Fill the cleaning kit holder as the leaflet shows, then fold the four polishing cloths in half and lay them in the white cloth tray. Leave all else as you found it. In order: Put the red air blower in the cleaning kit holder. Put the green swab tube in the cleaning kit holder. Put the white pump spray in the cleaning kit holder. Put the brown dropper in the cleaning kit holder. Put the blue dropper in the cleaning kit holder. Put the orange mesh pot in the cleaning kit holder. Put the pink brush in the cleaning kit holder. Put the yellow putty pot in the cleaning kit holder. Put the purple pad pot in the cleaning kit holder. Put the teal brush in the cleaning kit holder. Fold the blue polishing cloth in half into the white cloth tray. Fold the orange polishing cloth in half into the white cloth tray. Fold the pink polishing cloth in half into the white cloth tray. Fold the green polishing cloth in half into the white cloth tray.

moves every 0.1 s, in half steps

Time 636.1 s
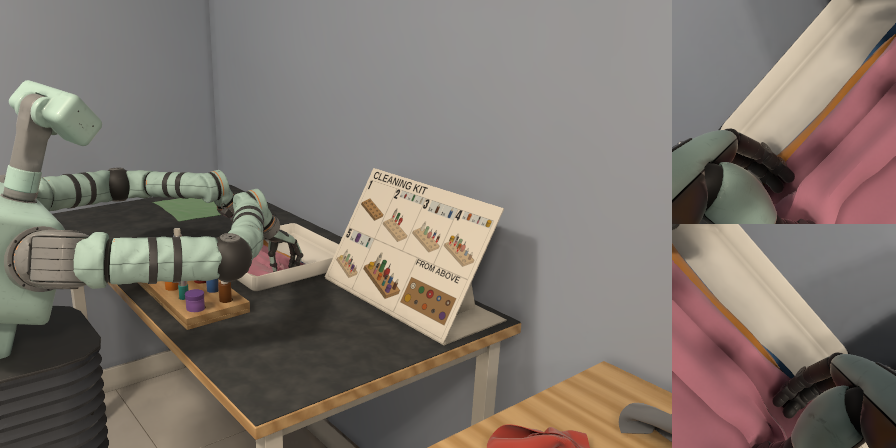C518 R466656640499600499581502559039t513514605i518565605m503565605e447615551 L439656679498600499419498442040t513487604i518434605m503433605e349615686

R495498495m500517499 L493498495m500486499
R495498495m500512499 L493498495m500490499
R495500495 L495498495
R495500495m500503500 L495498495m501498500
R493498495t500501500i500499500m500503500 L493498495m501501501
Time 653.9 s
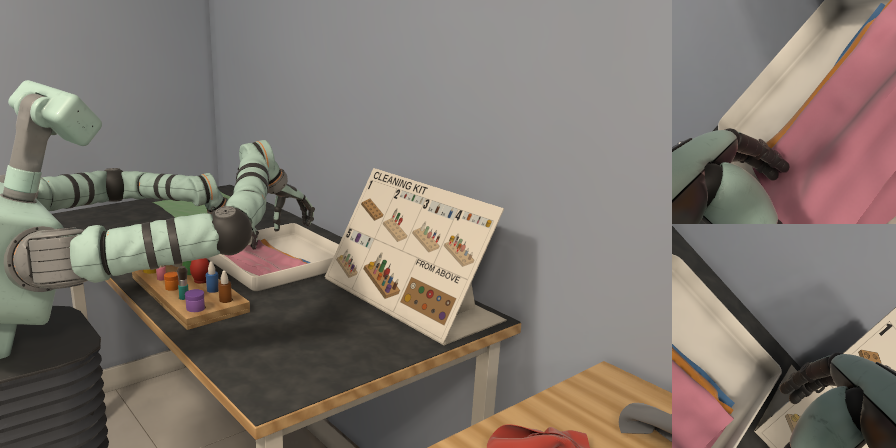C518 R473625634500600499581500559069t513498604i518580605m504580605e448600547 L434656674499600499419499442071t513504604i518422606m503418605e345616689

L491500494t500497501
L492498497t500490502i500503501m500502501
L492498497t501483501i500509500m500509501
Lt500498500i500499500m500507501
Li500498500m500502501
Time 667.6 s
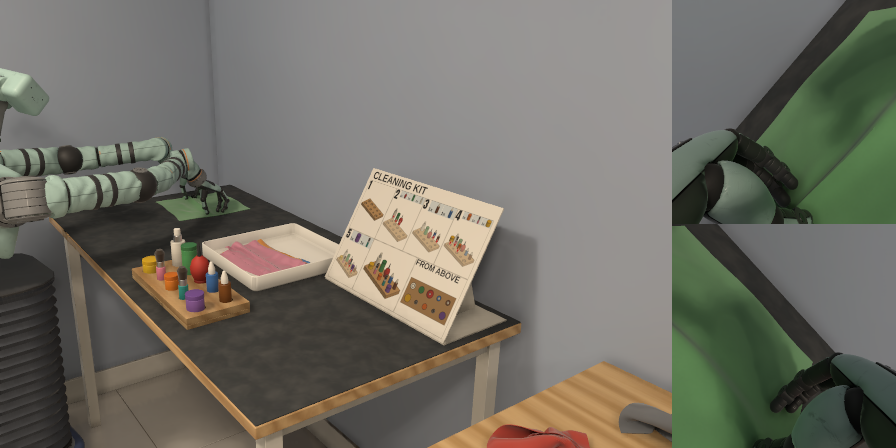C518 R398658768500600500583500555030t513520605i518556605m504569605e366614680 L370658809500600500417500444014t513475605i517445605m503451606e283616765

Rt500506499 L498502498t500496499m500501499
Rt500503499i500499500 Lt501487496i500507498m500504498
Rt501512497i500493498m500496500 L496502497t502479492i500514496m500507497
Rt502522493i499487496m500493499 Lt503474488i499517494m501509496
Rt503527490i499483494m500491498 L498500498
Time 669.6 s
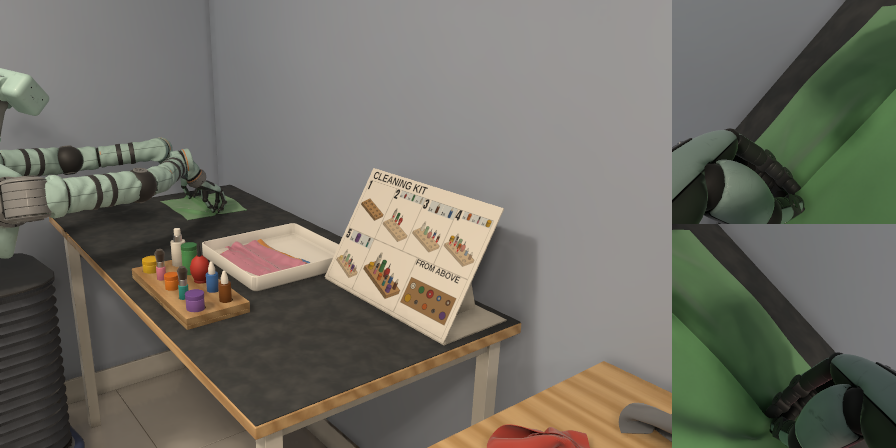C518 R397659768500600501583500555000t510540601i518545605m504554603e366614680 L370659809500600500417500444000t513464603i517452604m504456604e284617765

R503502494t505516492m500496499
hold
Ri500483492 Lt500493498
Li500503499m500503499
R501504494 Lt500494498
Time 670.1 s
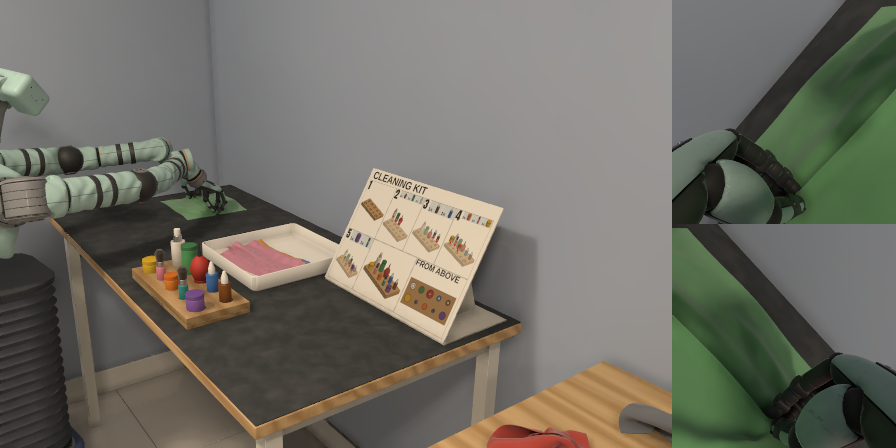C518 R398659768500600500583499555000t510540601i519545605m504553603e366614680 L370659809500600500417500444000t514464603i517452604m504456605e284616765

Ri498484493 Lt500495498i500502499
Rt505516492i497485493 Lt500497499i500501500
Rt505515493 Lt500498500m500502500
Ri497486493m500497499 Li500501500
Rt504513494i496488494
Ri495489495 Lt499499500
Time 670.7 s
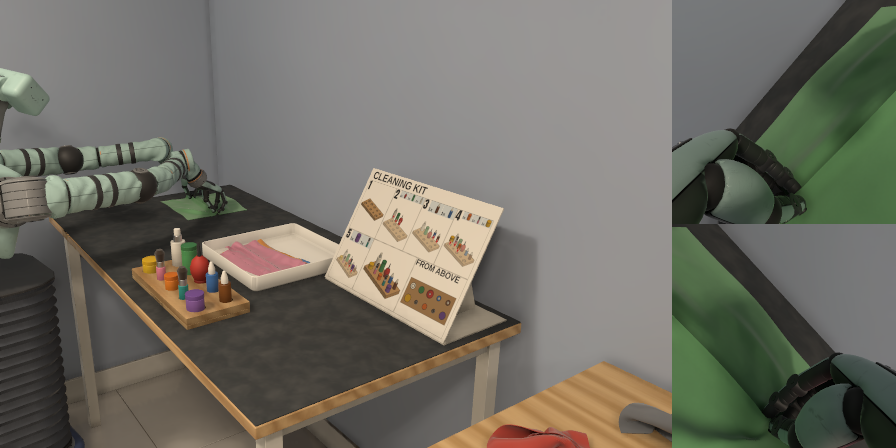C518 R398659768500600501583499555000t511540601i520544605m504553603e366614680 L370659809500600500417500444000t514464604i518452605m504456605e284616765

Rt503511496i495490496m500498500 Lt499500500i500501500
Rt504510496 Li500499500
Rt505509497m500499500 Li500501500
L494502497t499496498i500503499m500503499
R503502492t506508497i500490496 Lt500491496i500506498m500505498
Lt500489496i500507498
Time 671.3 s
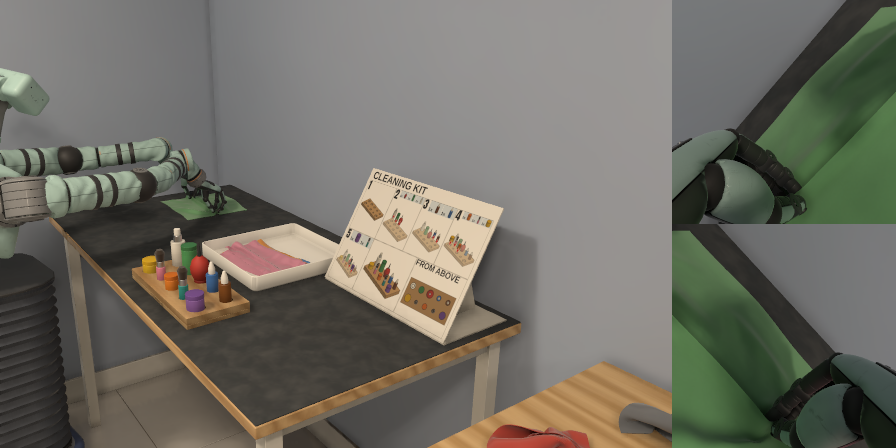C518 R397659768500600501583500555000t508540602i517544605m504553604e366614680 L370659809500600500417500445000t514464603i518452605m504456605e283617765

L496500497
R501500494 Li499506498
Ri499491496 L494498497m500505498
R501496494t505507497 L494496497i499507497
R501494494 L496492497t500489495
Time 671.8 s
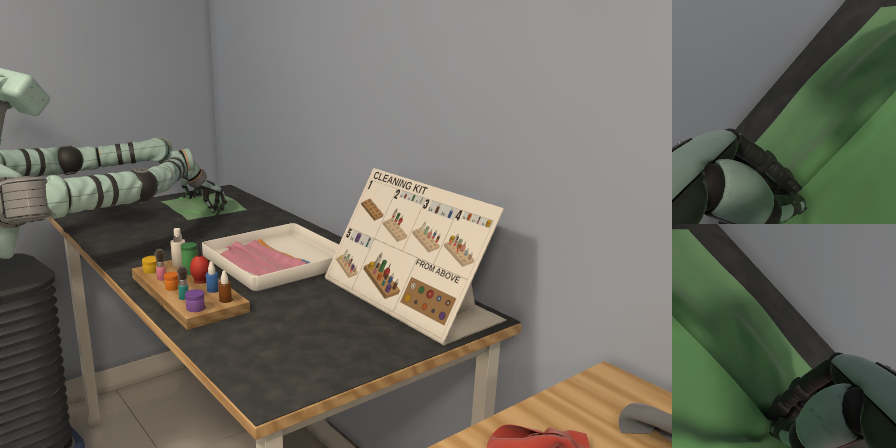C518 R398658768500600500583500555000t509540602i518544605m504553604e366614680 L370659809500600500417500445000t514464604i518453605m503458605e283616766

R501490494 L496488497
R499484494 L494484497
R497480493 L495480495
R497480493 L495478495
R499480494 L494478497
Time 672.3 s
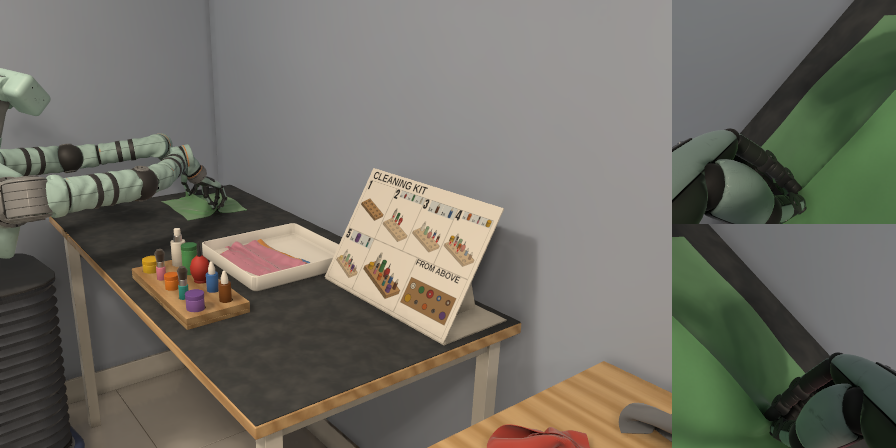C518 R398655768500600500583500555000t509540602i518544605m504553604e367612680 L370655809500600500417500444000t514464604i518453605m503458605e283615766

R499480496 L496480497
R499484496 L496486497
L494492497
hold
hold
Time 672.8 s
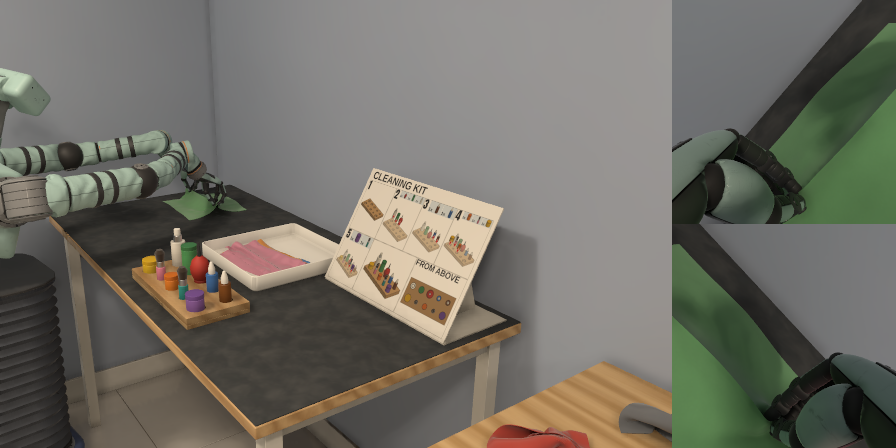C518 R398652768500600500583500555000t509540602i518544605m504553604e367611680 L370652809500600500417500444000t514464603i518453605m503458605e283614766

R497496493 L494494497
R497492493 L495490495
R497486493 L495484495
R497482493 L494478497
R497476493 L494470497500502500500
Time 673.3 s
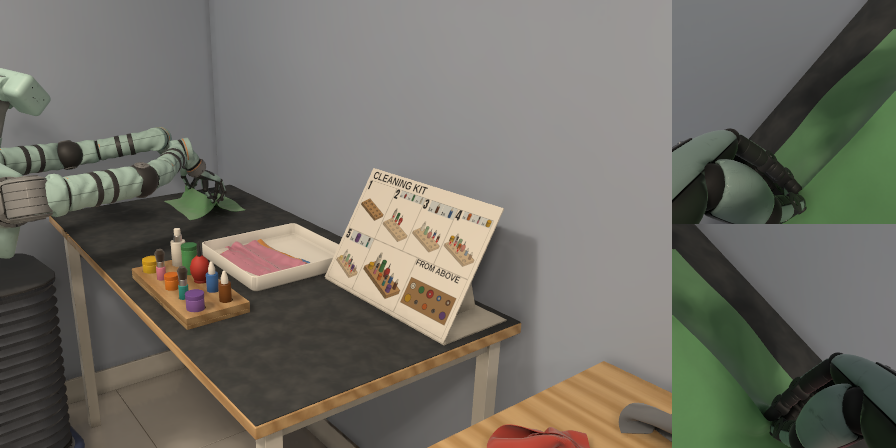C518 R398650768500600500583500555000t509540602i518544605m504553604e367610680 L370649809500600500417500445000t514464603i518453605m503458605e283612766

R497470493 L493464495
R497464493 L493458493
R497458491 L493454493
R496456489 L492450490
R496456489 L492448488
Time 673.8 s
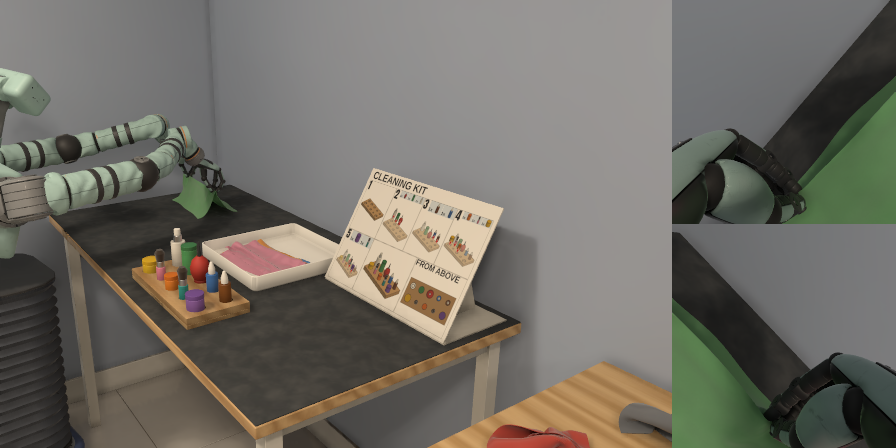C518 R397640767500600500583500555000t509540602i518544605m504553604e368605679 L369638808500600500416500445000t514464603i518453605m503458605e282608767

R494454489 L490450488500498500500
R494454487500498502500 L488450486
R493456484 L485454481
R491456480 L482458475500498500500
R488460476 L479464468500496500500
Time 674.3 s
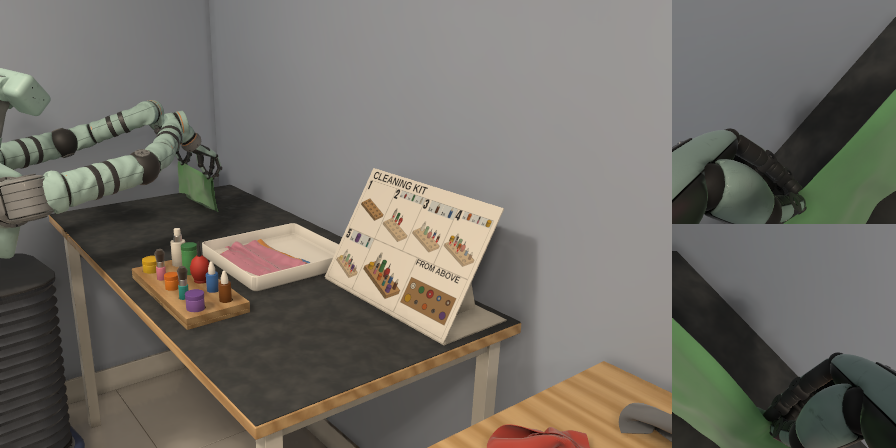C518 R396628764500600500583500556000t509540602i518544605m504553604e370600677 L366626803500600500417500444000t514464603i518453605m503458605e279603769

R485466469498498500500t505507498e518486481 L476472463500496500500e477492514
R482474464498496500500e523490474 L474478461498496500500
R478478462500494500500 L473482459498496500500
R478482462500494500500 L473486459500496502500
R478484462500494502500 L473486459500496502500
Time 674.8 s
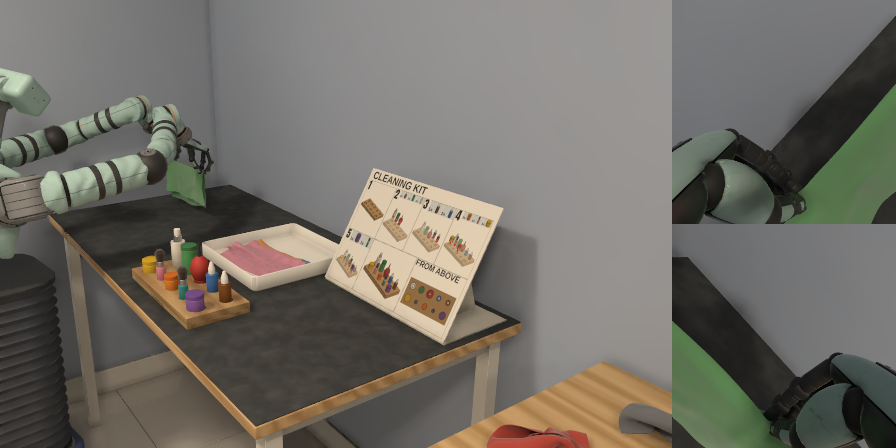C518 R390622755501600500580499559000t509540602i519544605m504553604e377598669 L360622793500600501420501440000t514464603i518453605m503458605e271602774

R479486460500496502500 L473486459498496500500
R479486460500496502500 L473486459498496500500
R478486462498496502500 L473486459500496502500
R478486462498496502500 L473486459500496502500
R477486459500494500500 L472486461500496500500
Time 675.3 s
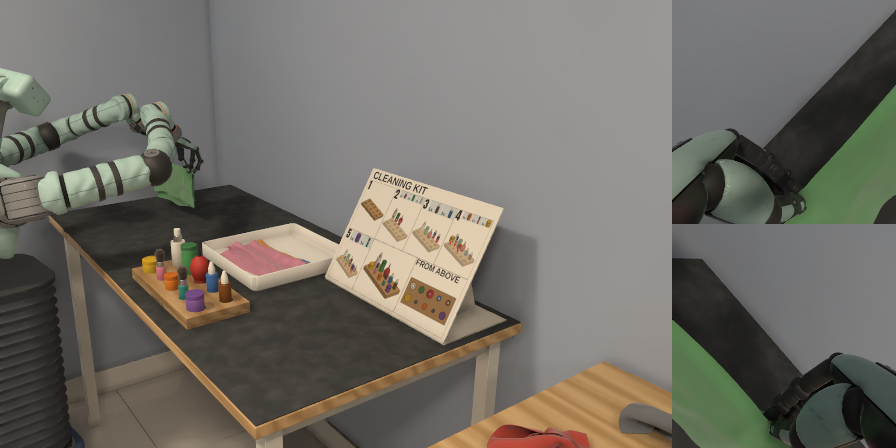C518 R385619744500600500578500563000t509540602i519544605m504553604e382596660 L352619782501600501422501437000t514464603i518453605m503458605e264600777

R479486460500494500500 L472486461498496500500
R478484462498496502500 L473484459498496502500
R478484462498496502500 L473486459500496502500t500489496
R479486460500496502500 L472486461500496502500
R479486460500496502500 L472486461500496502500
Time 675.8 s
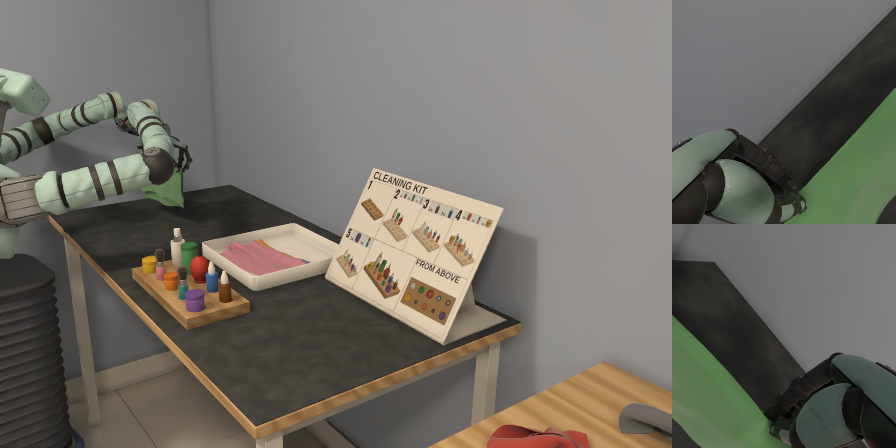C518 R379616734500600501575500566000t509540602i519544605m504553604e386593651 L345616771500600500425500434000t515463604i518452605m503458605e260595778

R480486462498496500500t505507497 L472486461500494500500
R482486466498496500500 L472486461
R483488471500496502500 L476488465498496502500
R484490473500496502500 L479488472
R488492478 L484490477500498502500
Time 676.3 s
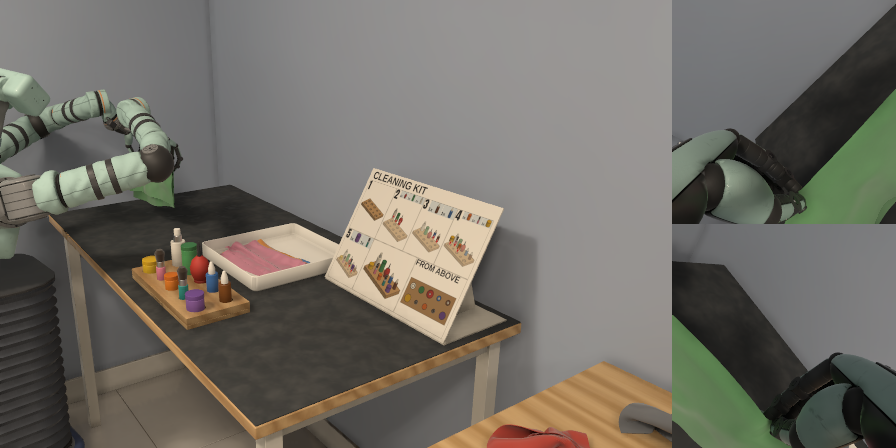C518 R374613726500600501573500569000t509540602i519544605m504553604e388590645 L339613762500600500427500432000t515463604i518452605m503458605e257590778

R491492482 L487492481
R494494487 L490494488500498500500
R497496493498498500500 L493494493
R499496496 L495494495
L496496497
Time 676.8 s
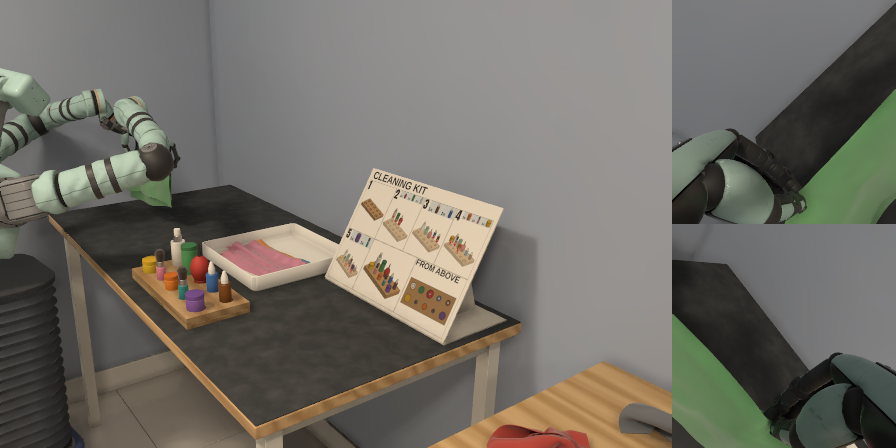C518 R373612724500600500572500569000t509540602i519544605m504553604e388589643 L338612760500600500428500431000t515463604i518452605m503459605e257588777

hold
hold
hold
hold
hold
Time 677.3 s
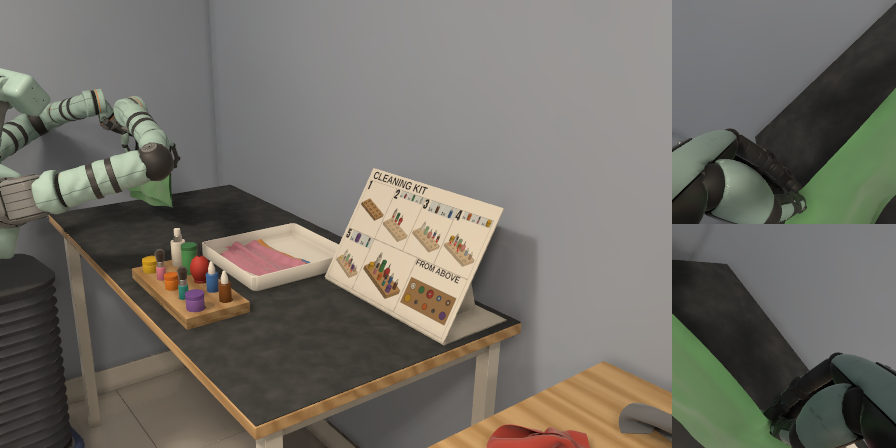C518 R373612724500600500572500569000t509540602i519544605m504553604e388589643 L338612760500600500428500431000t515463604i518452605m503459605e257588777

hold
hold
hold
hold
R498498500
R496498499 L498496498
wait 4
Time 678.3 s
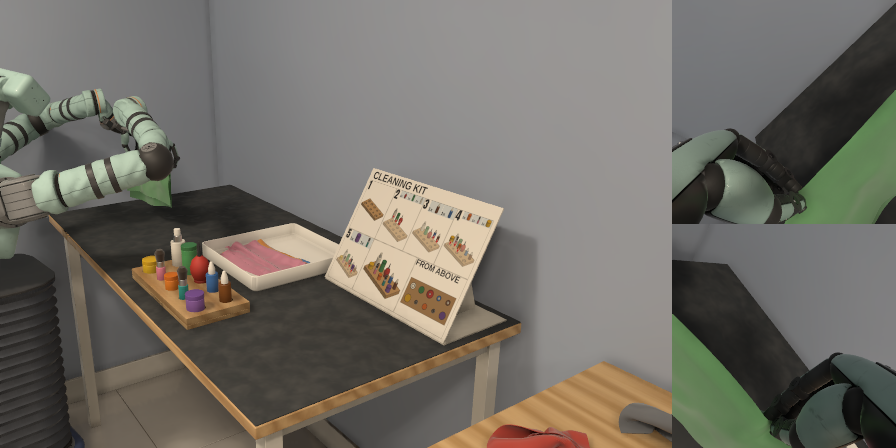C518 R373612724500600500572500569000t509540602i519544605m504553604e388589643 L338612760500600500428500431000t515463604i518452605m503459605e257588777

B500498500
B499492498
R500498498 B499483496
L503496492 B499473495
B498464493
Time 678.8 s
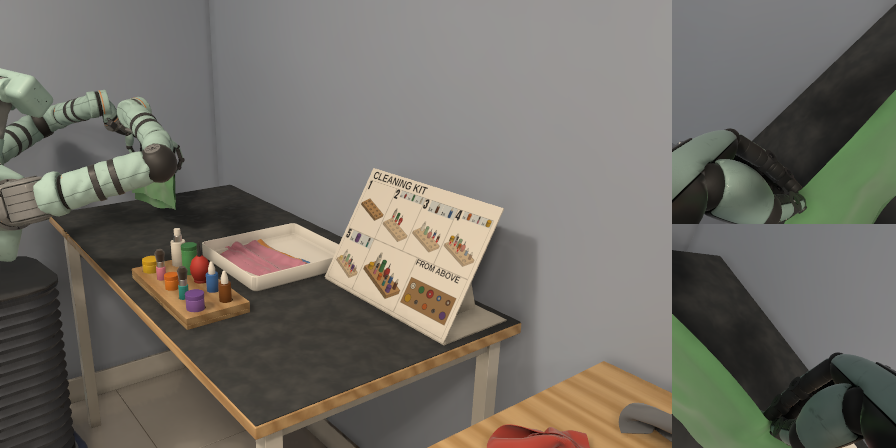C518 R379612716500600499573500568000t509540602i519544605m504553604e393589636 L345613752500600500427500432000t515463604i518452605m503459605e263588772

B497456492
B496450490
B496444489
B496439488
B495436487
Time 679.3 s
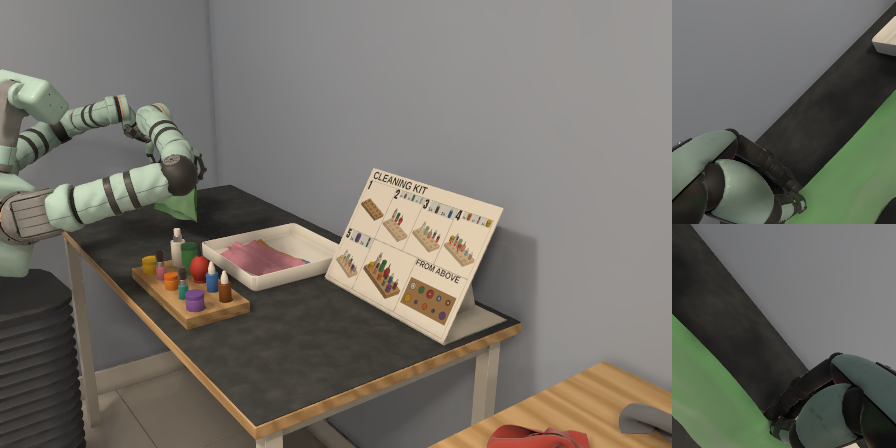C518 R402613687500600499576500565000t509540602i519544605m504553604e411589608 L369613724500600500424500435000t515463604i518452605m503459605e286588749

B495434487
B495433487
B495433487
R498496498 B496435487
B496439488
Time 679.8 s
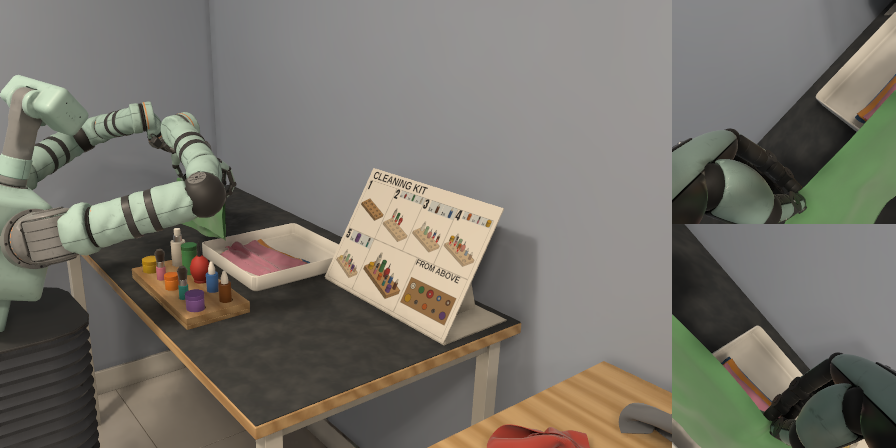C518 R427612650500600500579500562000t509540602i519544605m504553604e432589572 L397612689500600500421500439000t515463604i518452605m503459605e315588718

B496443489
B496449490
B497456491
B498463492
R495496503500500500500 B498471494
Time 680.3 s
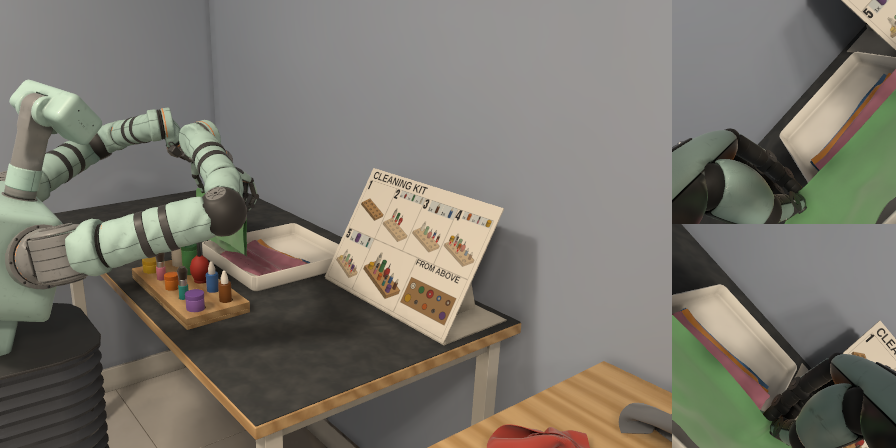C518 R444612624500600500581500559000t509540602i519544605m504553604e446589544 L414612664500600500419500442000t515463604i518452605m503459605e335588695

B498480496
B499490498
hold
hold
hold
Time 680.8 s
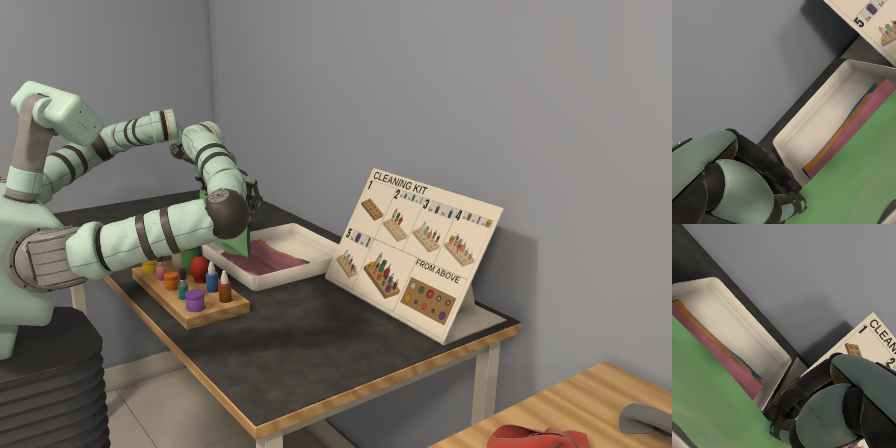C518 R445612621500600500581501558000t509540602i519544605m504553604e449589539 L416613662500600500418500442000t515463604i518452605m503459605e338588690

hold
hold
hold
hold
hold
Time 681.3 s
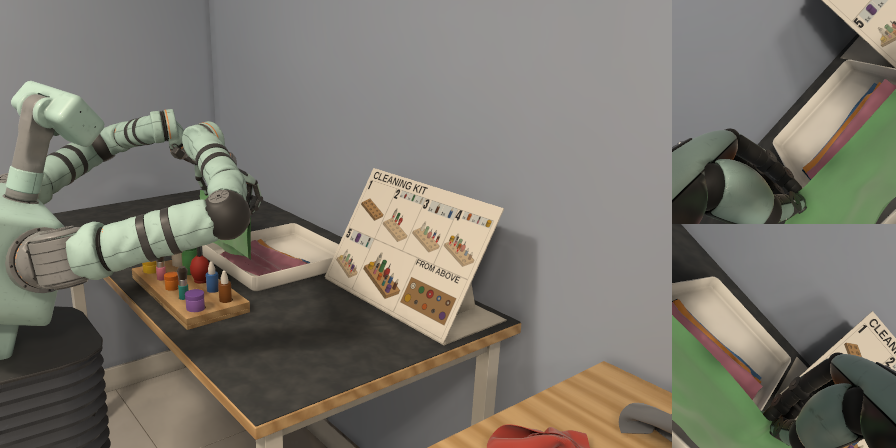C518 R446612621500600500581500558000t509540602i519544605m504553604e449589538 L417612661500600500418500442000t515463604i518452605m503459605e339588690

hold
hold
hold
hold
hold
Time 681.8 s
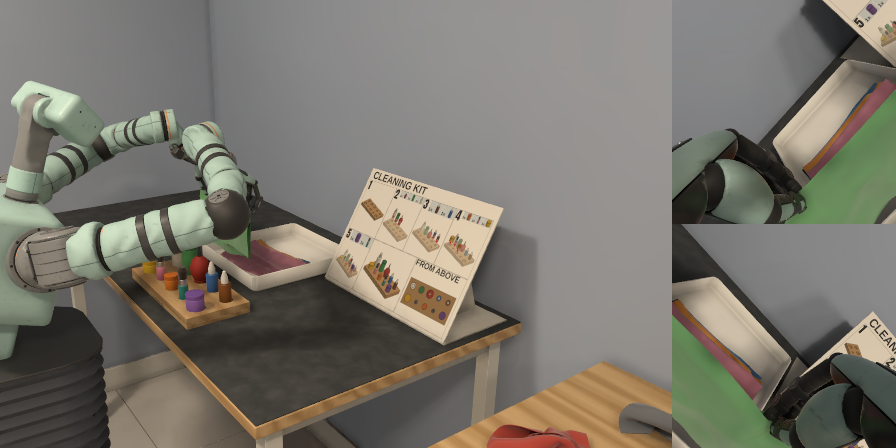C518 R446612621500600500581500558000t509540602i519544605m504553604e449589538 L417612661500600500418500442000t515463604i518452605m503459605e339588690

hold
hold
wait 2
R496498497 L496498497
R492502497 L492502497
R489506494 L489506494
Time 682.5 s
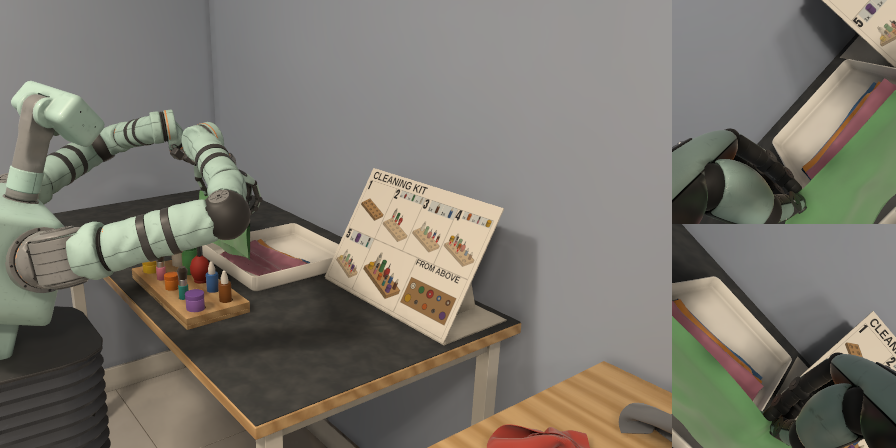C518 R445613621500600500581500558000t509540602i519544605m504553604e449589538 L416613661500600500418500442000t515463604i518452605m503459605e338588690

R485510493 L483508493500498500500
R479514492 L479514492
R477520490500498498500 L477520490
R479526490 L479526490
R485530493 L483530493500498500500
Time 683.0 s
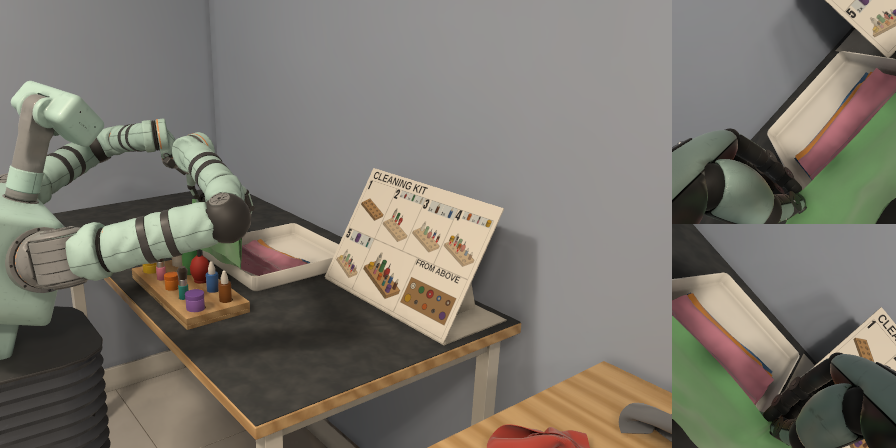C518 R440619619501600500581499559000t509540602i519544605m504553604e449590537 L411619659500600500419500441000t515463604i518452605m503459605e335589692

R496532499 L494532499
R505530505 L506530503500500502500
R516522511500500502500 L516524511
R524514516 L523514518498500502500
R527508519498500502500 L527508521498500502500
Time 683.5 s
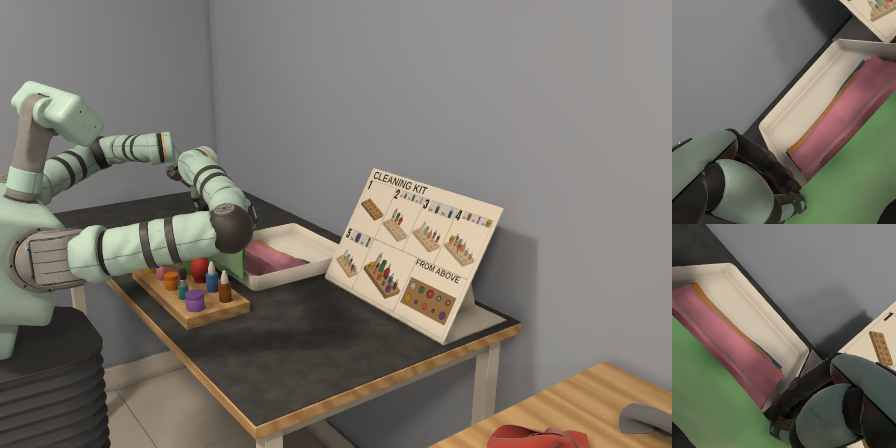C518 R443627621499600499581501559000t509540602i519544605m504553604e450596538 L414626661499600499419499441000t515463604i518452605m503459605e336594693

R529504521498500502500 L529506521
R529504521500500502500 L529504521500500502500
R529506519500500502500 L529504521
R529506519500500502500 L529506521498500502500
R529506521500500502500 L527506521
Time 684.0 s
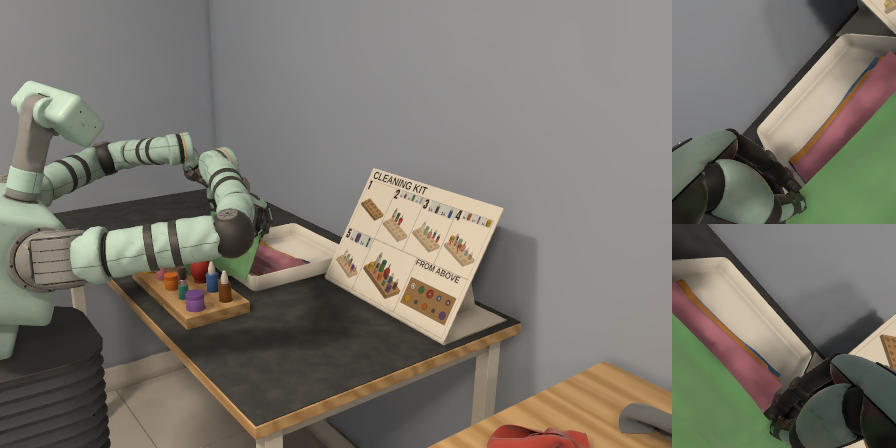C518 R452629628497600498581504559000t509540602i519544605m504553604e450600543 L423629667496600497419495441000t515463604i518452605m503459605e341598691

R529508521498500502500 L527508521500500502500
R529510519498500502500e496524524 L527510521498500502500
R527512519497500504500 L527512519497500504500
R527512519497500504500 L527512519497500504500
R526512517 L525514519498500502500
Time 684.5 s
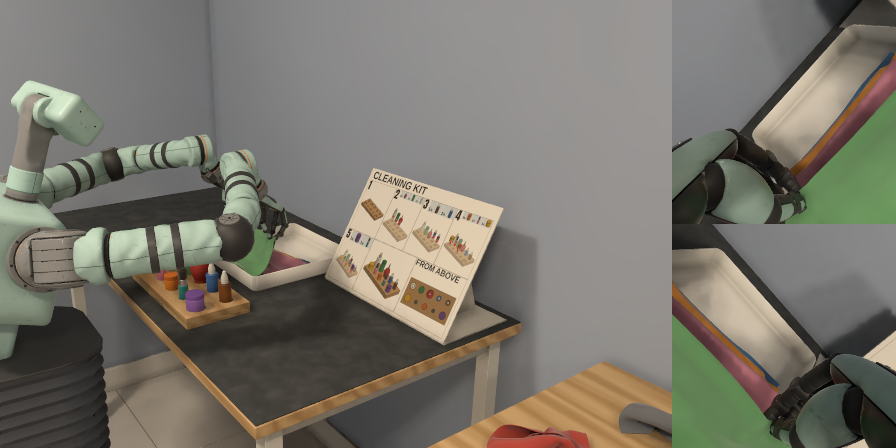C518 R460633634493600494580509559000t509540602i519544605m504553604e449604549 L431633673493600494420491441000t515463604i518452605m503459605e346602689

R522514516500500502500 L522514516498500502500
R518512511497500504500 L516512513500500502500
R513510508 L513510508500500502500
R507506505500500500500 L507506505
R504502503 L504502503500500500500
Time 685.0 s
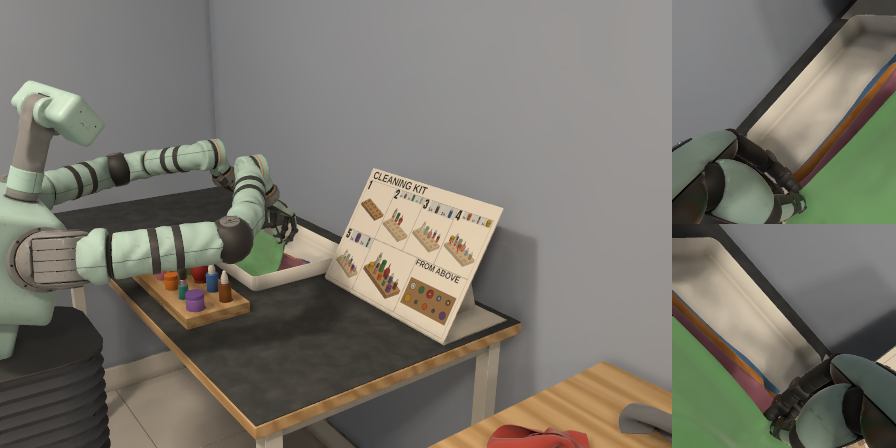C518 R465637637491599493580512558000t509540602i519544605m504553604e448606553 L436637677490599493420488441000t515463604i518452605m503459605e350604687

R500498500500500500500
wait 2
R498496498
L498496500
L500496500
hold
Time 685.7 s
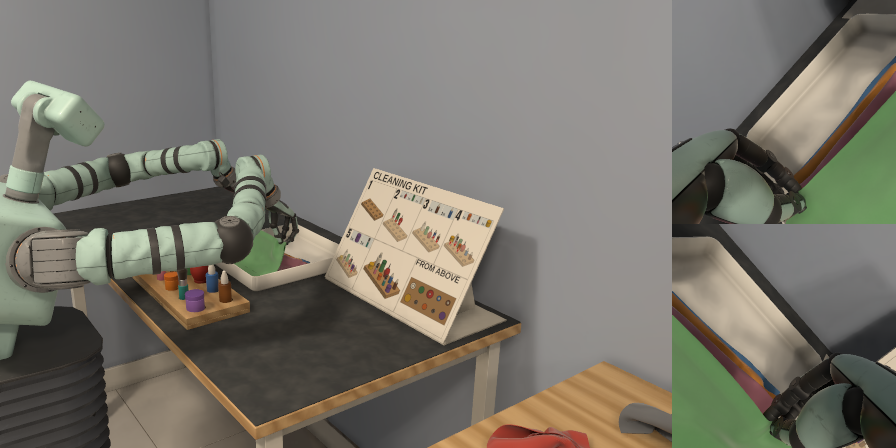C518 R465637638490599493580512558000t509540602i519544605m504553604e448606553 L436637677490599493420488441000t515463604i518452605m503459605e350605687

hold
hold
L498498500
hold
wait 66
R500498498 L500498500
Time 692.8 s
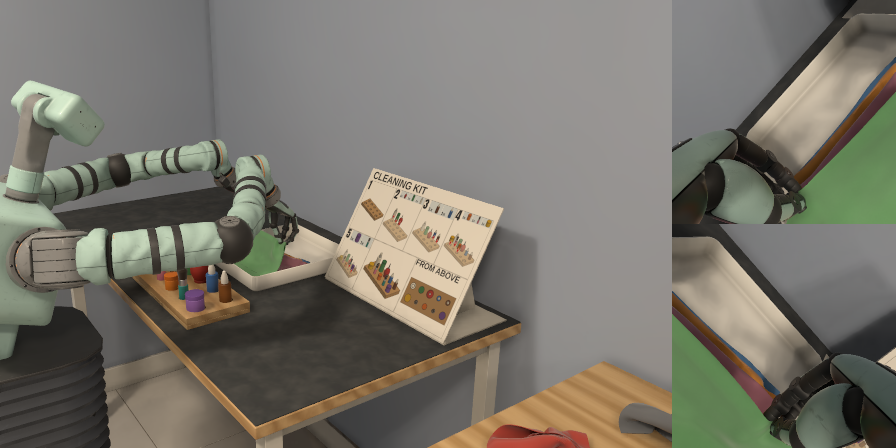C518 R465637638491599493580512558000t509540602i519544605m504553604e448606553 L436637677491599493420488441000t515463604i518452605m503459605e350605686

R502500500 L502500500
R506504503 L504504503500500502500
R507508505500500502500 L507508505
R511512506 L511512508
R513514506 L511514508
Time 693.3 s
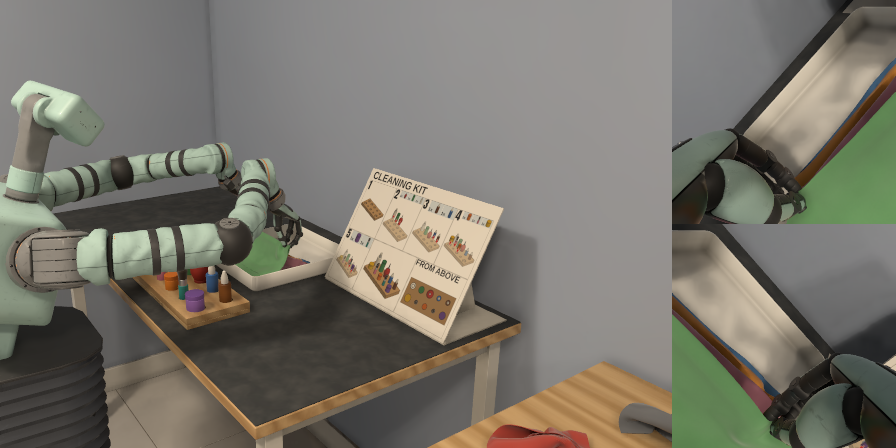C518 R468640639489599492580513558000t509540602i519544605m504553604e447608555 L439640679489599492420487442000t515463604i518452605m503459605e352606685

R513514508500500500500 L511514508498500502500
R513514508500500502500 L513514508
R513516506 L513516508
R511516508 L511518508500500500500
R511516508500500500500 L509518508
